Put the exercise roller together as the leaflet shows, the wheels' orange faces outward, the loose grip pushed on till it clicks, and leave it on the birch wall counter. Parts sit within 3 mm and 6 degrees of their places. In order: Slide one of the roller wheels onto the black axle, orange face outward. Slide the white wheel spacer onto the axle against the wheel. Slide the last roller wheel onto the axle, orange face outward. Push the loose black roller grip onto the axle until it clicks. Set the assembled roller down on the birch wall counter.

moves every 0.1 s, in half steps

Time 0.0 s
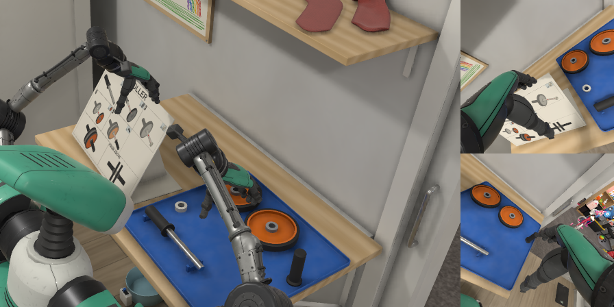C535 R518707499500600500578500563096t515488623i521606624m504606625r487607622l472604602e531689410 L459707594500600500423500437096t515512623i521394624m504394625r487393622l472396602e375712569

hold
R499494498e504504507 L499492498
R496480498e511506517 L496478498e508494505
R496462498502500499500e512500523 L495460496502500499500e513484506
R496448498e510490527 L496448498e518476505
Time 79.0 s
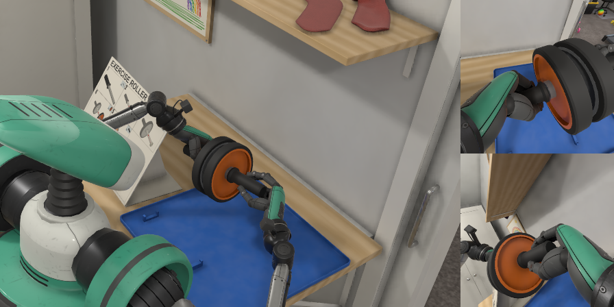C535 R533725541430509571558449564022t516528624i524566626m506565625r490543556l478541551e533755414 L508737565527578443422483440000t515457622i521449623m504453622r488448619l473449609e400732562

R493500507
R490500506
R488500508
R487500509
R485502510
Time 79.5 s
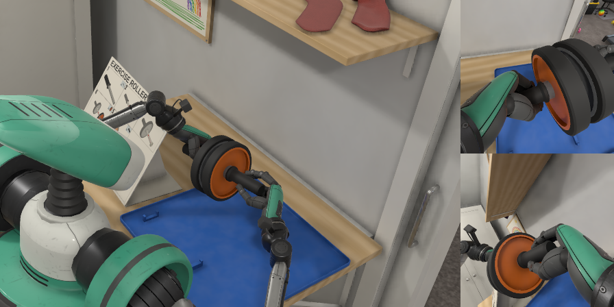C535 R532725543430509571558449564022t516528624i524566626m506565625r490543556l478541551e533755415 L508737566527577443422483440000t515457622i521449623m504453622r488448619l473449609e399732562

R484502512
R482502513
R481502512
R479504513 Lt505472485i499513494
R478504514t503535485i497480493m500482492
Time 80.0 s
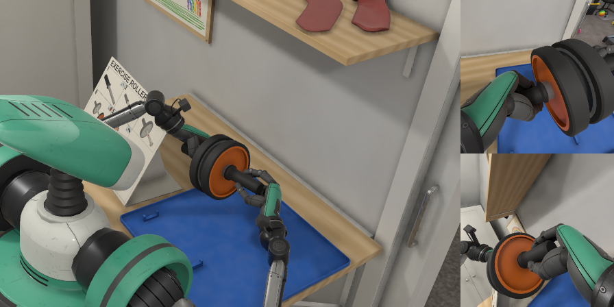C535 R531725544430509571558449563022t516528624i524565626m506565625r490543556l478541551e533755416 L507737567528577443422483440000t515457622i521449623m504453622r488448619l472450609e399732562

R476504516
R499498499500500500500 L499498499499500499500
R500500497 L500496497
hold
hold
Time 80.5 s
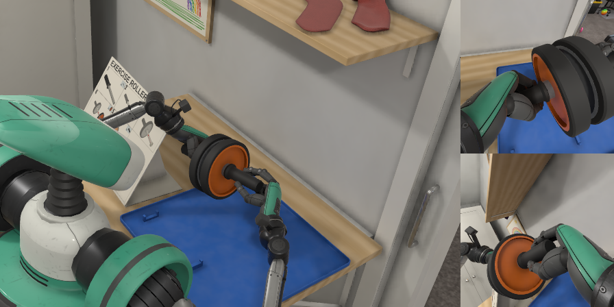C535 R531724545430509571558449563023t516528624i524566626m507565625r490543556l478541551e533755417 L507738567527577443423482439000t517456621i526449623m504454622r488448619l473449609e399732562

hold
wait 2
R499500499
R502500496
R505500493 L500494497t502475487i494513495
R506500492
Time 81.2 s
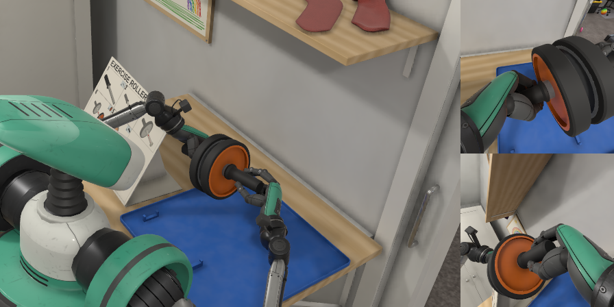C535 R532724544430509571558449563023t516528624i524566626m507565625r490543556l478541551e533755416 L507738567527578443423482439000t517455621i525448623m504454622r488448619l473449609e399732562

hold
R503496495 Li497516492
Li498517492
hold
L498496504499498499500i495515493
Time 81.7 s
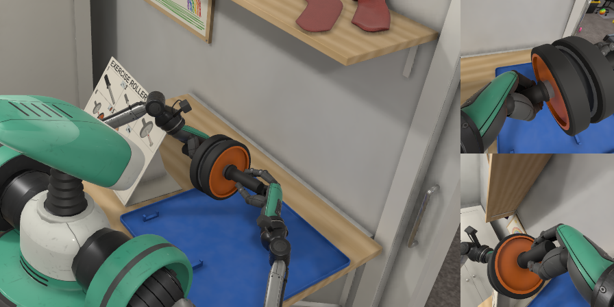C535 R532724544430509571558449563023t516528624i524566626m507565626r490543556l478541551e533755416 L507738567527578443422482440000t516455621i524448624m504454622r488448619l472449609e399732562

hold
hold
R499498499 L496496504
hold
hold
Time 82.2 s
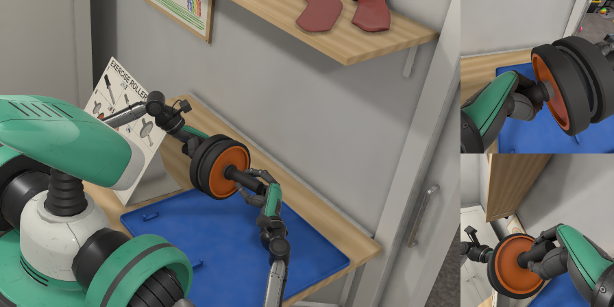C535 R532724544430509571558449563023t516528624i524566626m507565625r490543556l478541551e533755416 L507738567527578443422482439000t516455621i524448624m504454622r488448619l472449609e399732562

hold
Rt503531488i497482494m499483492
Rt501515496i499492498m499492497 Lt502476488
Rt500499500i500501500m500500501
Rm500501500
Rt500499500i500502500m501502500
Rt500498500i500501500m500502499
Rt500496499i499503499m500503499
Rt500492500i499508499m500509499r500498504l500499504
Rt499491500i499511499m500511499r500499504l500499503
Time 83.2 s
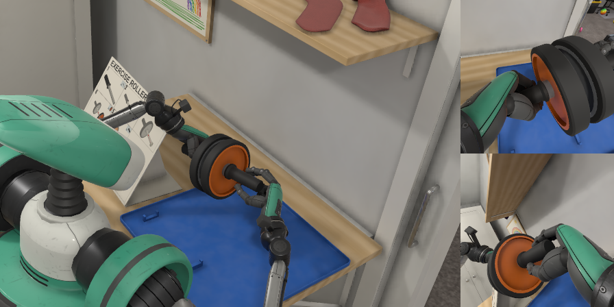C535 R532724544430509571558449563035t516522624i524572626m507571625r490542556l478541551e533755416 L507738567527578443423482439000t516455621i524448624m504454622r488448619l472449609e399732562

Ri499508500m500507500r500498507l501498506
Ri500502500l500500503
Rt500499500r500500504l500500503
Rr500500502l500500502
Ri500499500r500500502
Lt501477488
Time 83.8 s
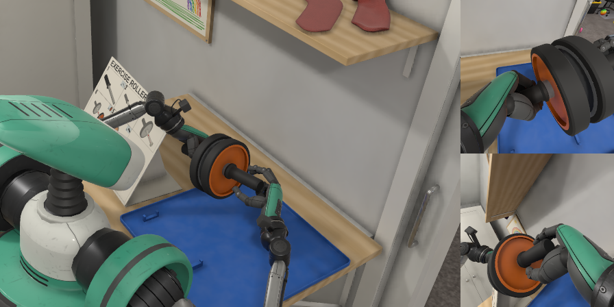C535 R532724544430509571558449563048t515515624i524578625m507578625r490541565l478540558e533755416 L507738567527577443423482439000t516455621i524448624m504454622r488448619l472449609e399732562

Rr500500502l501500501
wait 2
R511498488l500499501 L494496505
R524496476 L488498511
R538494461 L482504516501498499500
R545494452 L483514517504496499500
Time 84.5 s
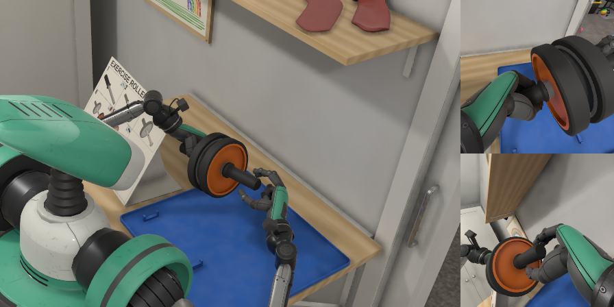C535 R536724540430509571558449563048t515515624i524578625m507578625r490541566l479539560e533755413 L505738569527578443423483439000t516455621i524448624m504454622r488448619l472449609e397732562

R549494446 L492530509509490498500
R547494448 L504546496514486498500
R542494454e502490472 L517564483520482498500
R535494464 L528576475523478499500
R524496473 L529586472521478497500
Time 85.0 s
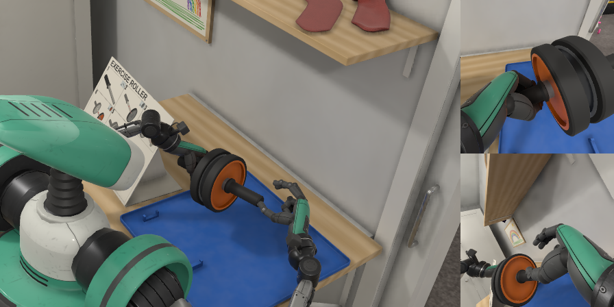C535 R547722529430509571558449563048t515516624i524578625m507578625r490541566l479539560e533753405 L506750569533584456430490429000t516455621i524448624m504454622r488448619l472449609e393737559

R515498484 L524586476519482497500l499500500
R506498492 L514580485511488498500
L509568492506494498500
L503542497
hold
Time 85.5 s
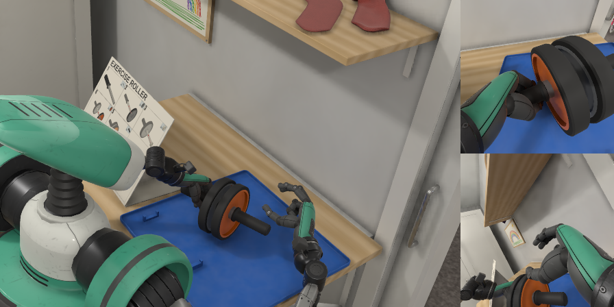C535 R549722526430509571558449563048t515516624i524578625m507578625r490541566l479539560e533752404 L511771565537588470438500421000t516455621i524448624m504454622r488448619l471449609e393744554

Lt500478489i495516493l501500500
L499496499
hold
L499498499i493512495l501501500
L500502500
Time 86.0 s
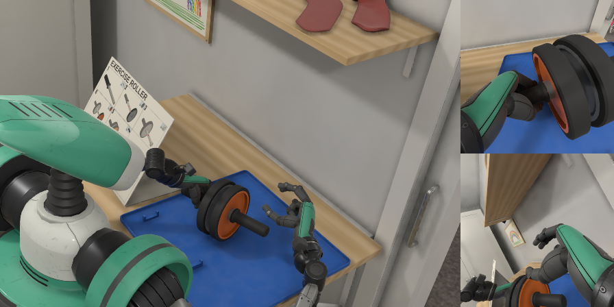C535 R549722526430509571558449563048t515516624i524578625m507578625r490541566l479539560e533752405 L511771565538588470438500421000t516455621i526449624m504454622r488448619l472449609e393745554

L500504500500498500500i494513494l501501500
L500506500i496518491
L499506499
L497508500i495516492
L499506501
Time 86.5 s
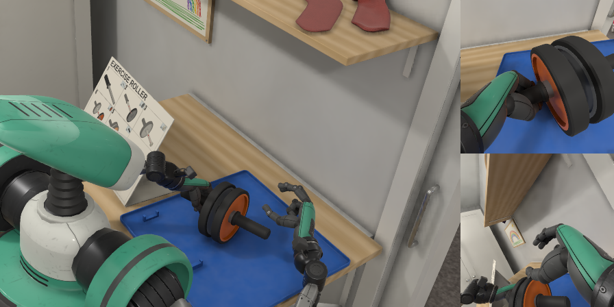C535 R549722526430509571558449563048t515516624i524578625m507578625r490541566l479539560e533752405 L511774565537588471439500421000t515454621i522448624m504454622r488448619l472450609e393745554

L499506501i497518491
L499508499
L500496500t502479490l500501500
L500492500
Lm500503498
